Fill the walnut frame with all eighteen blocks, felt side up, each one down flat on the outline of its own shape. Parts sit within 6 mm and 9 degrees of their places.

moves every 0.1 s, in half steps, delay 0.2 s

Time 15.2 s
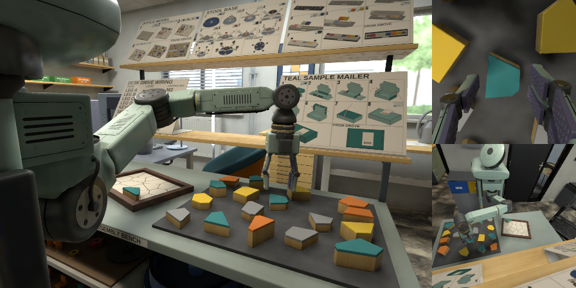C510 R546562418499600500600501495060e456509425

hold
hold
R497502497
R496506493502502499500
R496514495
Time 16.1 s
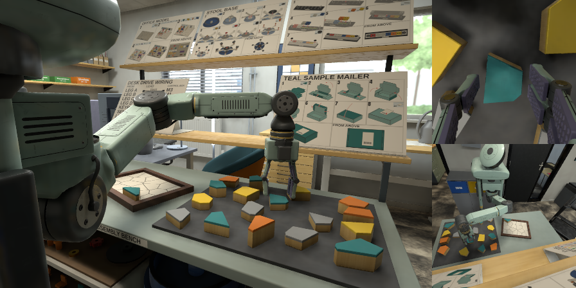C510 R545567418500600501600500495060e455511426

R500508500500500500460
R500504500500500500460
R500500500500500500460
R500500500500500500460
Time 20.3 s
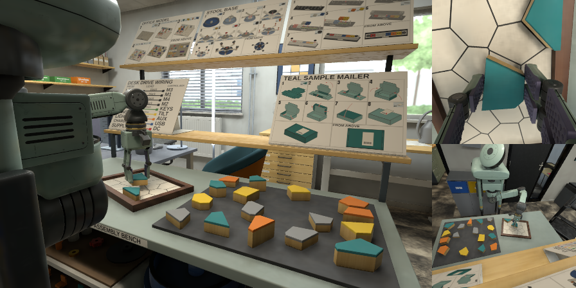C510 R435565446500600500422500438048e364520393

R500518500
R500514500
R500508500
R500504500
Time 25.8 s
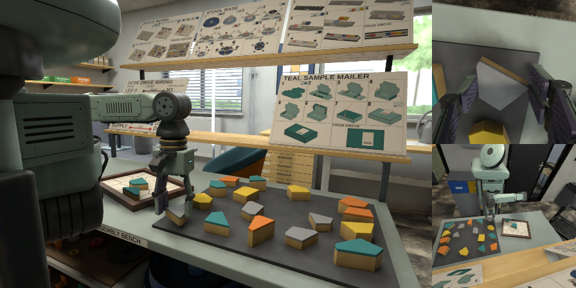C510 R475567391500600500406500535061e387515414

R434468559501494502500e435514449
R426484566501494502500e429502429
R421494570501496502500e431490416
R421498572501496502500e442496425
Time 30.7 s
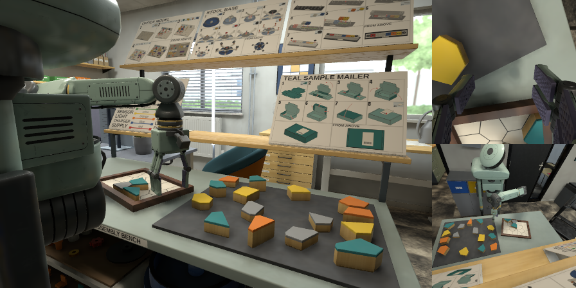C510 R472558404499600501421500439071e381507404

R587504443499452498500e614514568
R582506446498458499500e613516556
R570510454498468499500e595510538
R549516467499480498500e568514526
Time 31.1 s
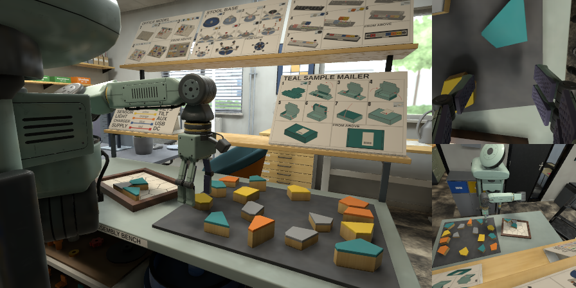C510 R491559391499600501446500416071e403508419

R524520482499490498500e539524520
R508518493e515524514
Re504514507
R500502500
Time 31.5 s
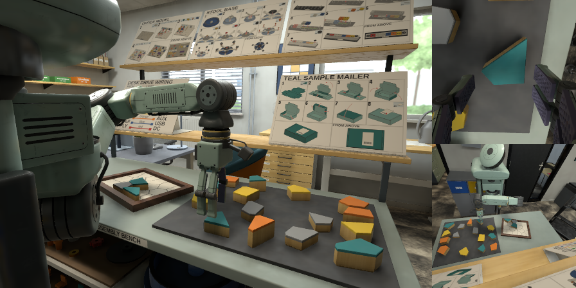C510 R499562385499600500458500409071e419511426

hold
hold
R500510500502500499500
R500520500
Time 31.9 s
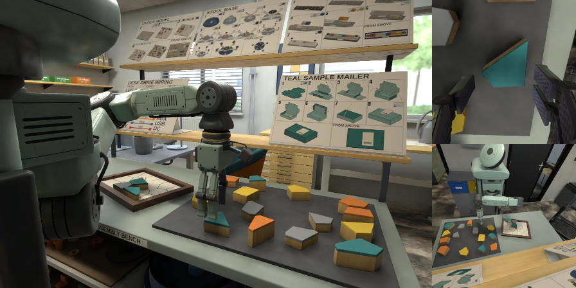C510 R500563385500600500458500409071e420513427

R501522502
R501520502
R500516500
R500510500500500500460
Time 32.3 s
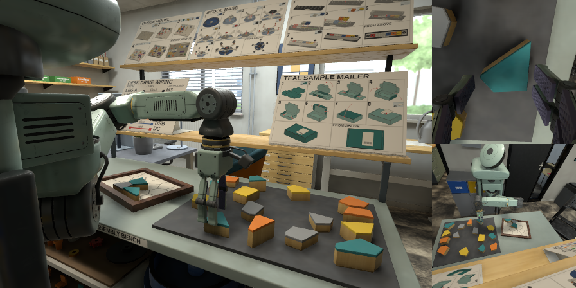C510 R500567385500600501458501409071e420513427

R500504500500500500460
R500500500500500500460
R500500500500500500460
R500500500500500500460
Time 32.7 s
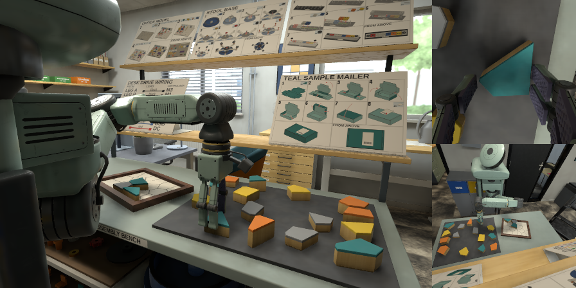C510 R500569386500600501458501409062e420514427

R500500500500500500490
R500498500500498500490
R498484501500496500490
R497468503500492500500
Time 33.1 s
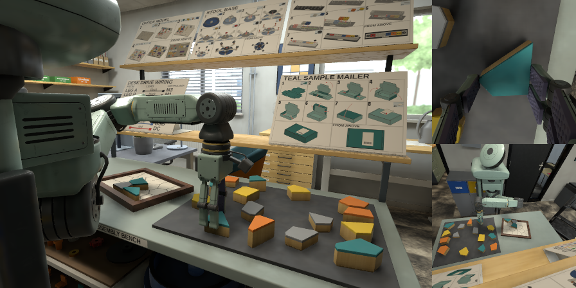C510 R500569386500600501458501409059e420514427

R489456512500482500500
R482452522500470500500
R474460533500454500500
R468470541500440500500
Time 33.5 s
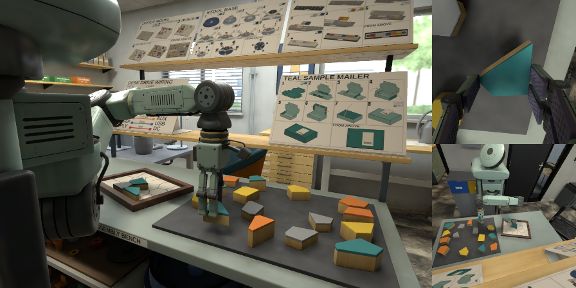C510 R498561387500600501467501405059e418511426

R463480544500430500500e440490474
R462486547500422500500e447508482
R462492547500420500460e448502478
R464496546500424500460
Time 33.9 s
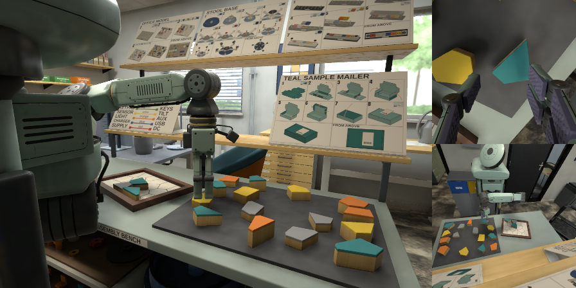C510 R491555396501600500513500401055e406507420

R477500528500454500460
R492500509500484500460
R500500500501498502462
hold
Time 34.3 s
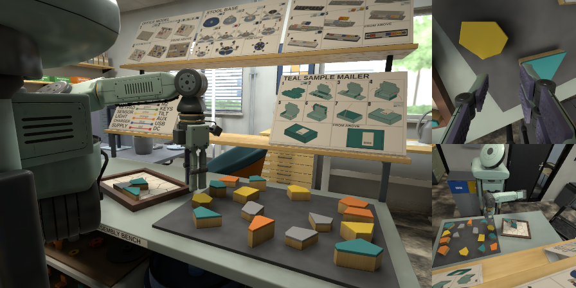C510 R485555403501600500554499416034e396507415

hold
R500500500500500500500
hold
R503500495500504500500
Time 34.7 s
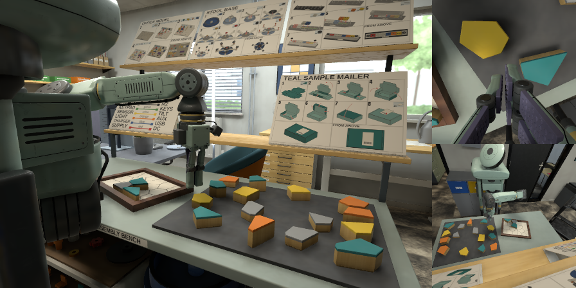C510 R485554403500600500554500416000e396506415

R506502486500510500500
R511508474500518500540
R519516459500526500540
R522522456500530500540
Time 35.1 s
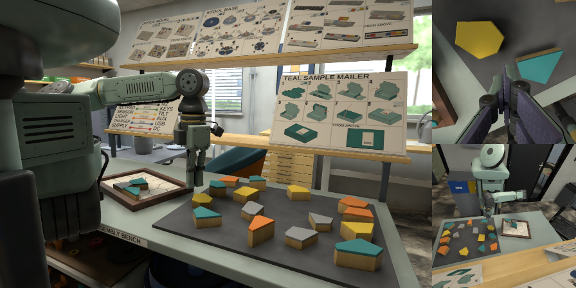C510 R486555401500600500550500414000e397506416

R519528459500532500540
R512528471498528501540
R508526483498524501540
R505518494499516498540
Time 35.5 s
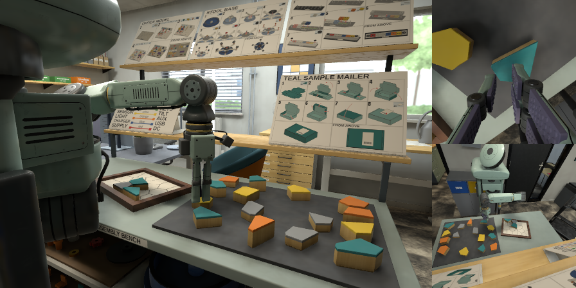C510 R490560393500600500530501405023e404507419

R501508498499508498534
R500500500500502500500
hold
hold
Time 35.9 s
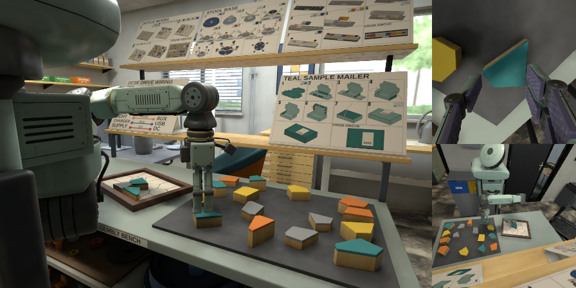C510 R491563391500600500520500402059e406510422

R500510500
R500520500
R500524500
R498520501
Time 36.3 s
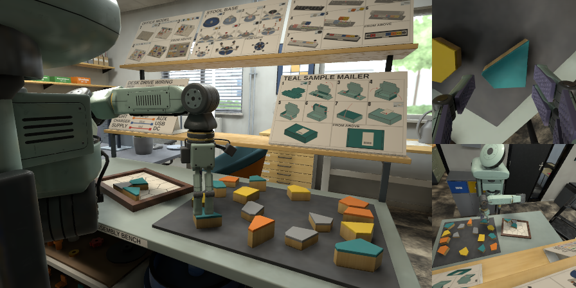C510 R491564391500600500521500402070e406510422

R498516501
R500510500
hold
hold
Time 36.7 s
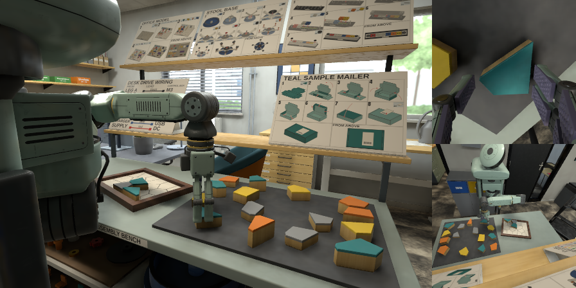C510 R490568391500600500521500402070e406512422

R500500500500498500460
R500500500500498500460
R500500500500500500460
R500500500500500500460
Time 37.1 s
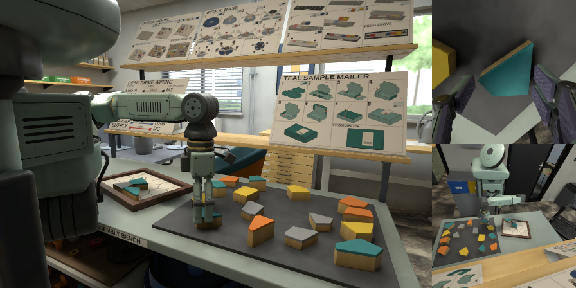C510 R491569391500600500521500402069e406512422

R500500500500500500460
R500500500500500500490
R500500500500500500490
R500500500500500500490
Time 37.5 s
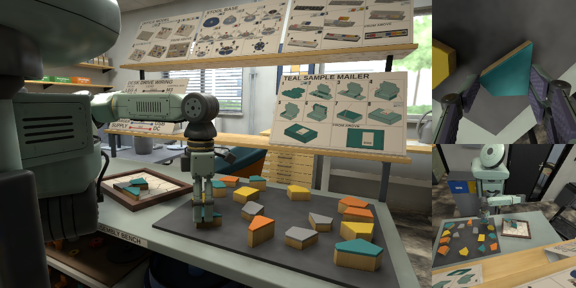C510 R491569391500600500521500402059e406512422

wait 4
R500484500
R498466501
R494452508500494500500
R487450519500488500500
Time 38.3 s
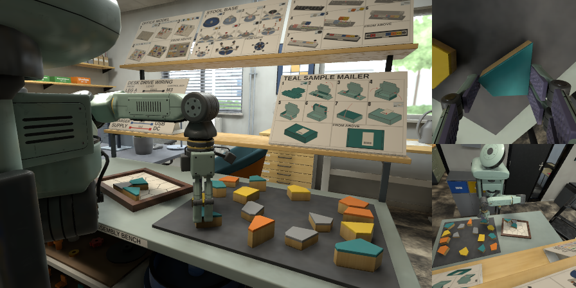C510 R491567391500600500521500402059e406512422

R476456532500472500500
R467470543500456500500
R462482549500438500500
R463490551500428500500e452500473
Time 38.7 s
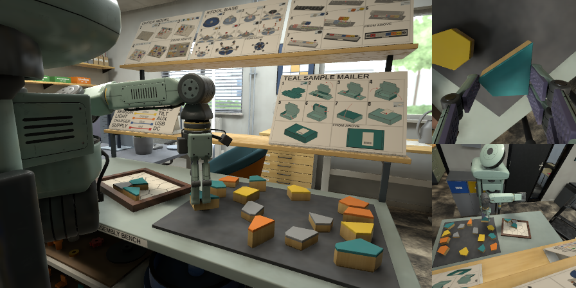C510 R488557395500600500531500405059e401508419

R461494551501420502500e459512481
R462498553501418502500
R462498553500416500500e459492466
R461498551502418499500e464508477
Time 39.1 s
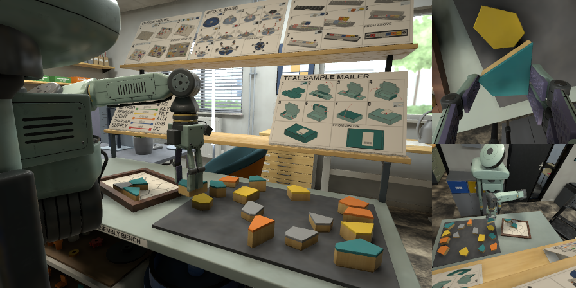C510 R479555406500600500575500434059e390508413

R459500552500416500500e467502474
R461502551500418500500e472490469
R461500551501416502500e475504480
R461500551501418502500e480502481
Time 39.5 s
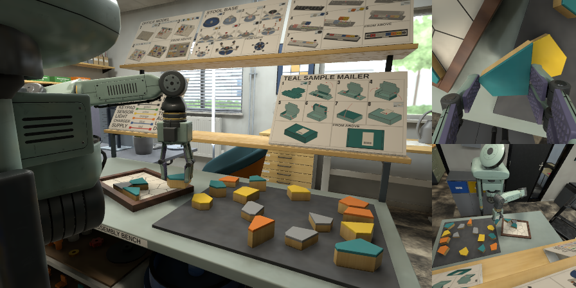C510 R471554417501600500599499490059e382508406

R462500553500418500500e482488474
R461498551502418499500e483502484
R460500549502418499500e486506488
R462504553500416500500e489496484
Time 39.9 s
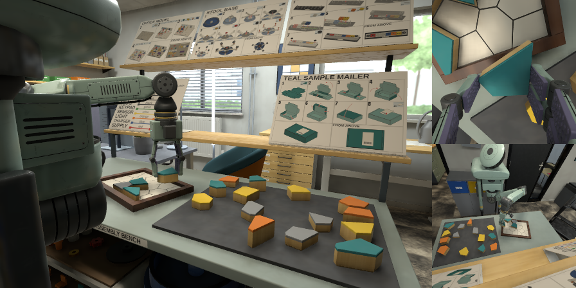C510 R462555429500600499586500551059e377507401

R460502554500418500500e490508495
R461504551501426502500e491512498
R462512549501442502500
R466516546500456500500
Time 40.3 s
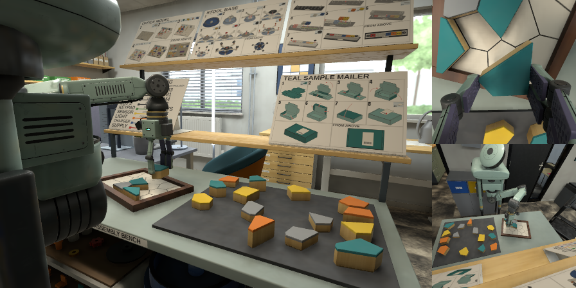C510 R454555440501600500541500591059e374509399

R478518530502474499500
R488522516502488499500
R497516505
R498508501
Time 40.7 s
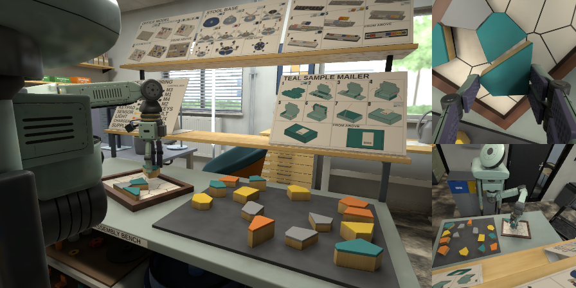C510 R447558449501600500508500600059e373509398

R500502500
hold
hold
hold
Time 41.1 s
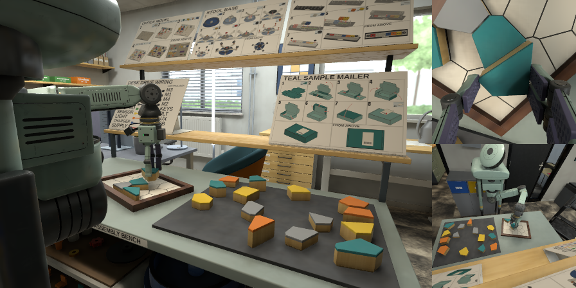C510 R446560450501600500506500600059e372510398

R502502499501500502500
R502506501
R502516501
R500526500
R500528500
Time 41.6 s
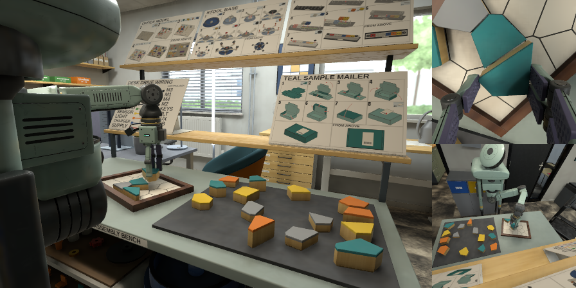C510 R447561450500600501506499600059e373510398

R500524500
R500516500
R500508500
R500504500
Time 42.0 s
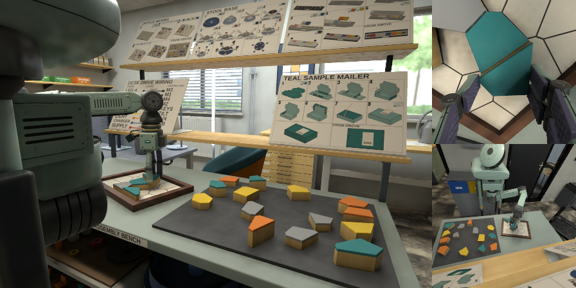C510 R447566450500600500507500600059e372512399

hold
hold
R500502500498500501510
R500502500500500500505
hold
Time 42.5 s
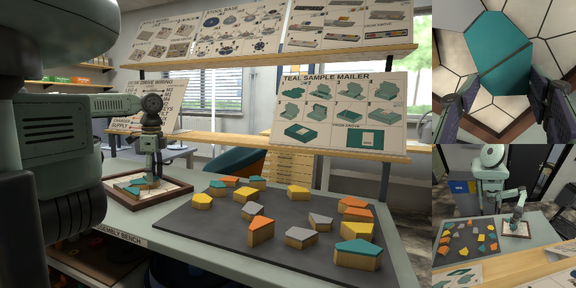C510 R447568450500600500506500600059e372513399

hold
R499490498
R500474500
R513460494500504500503
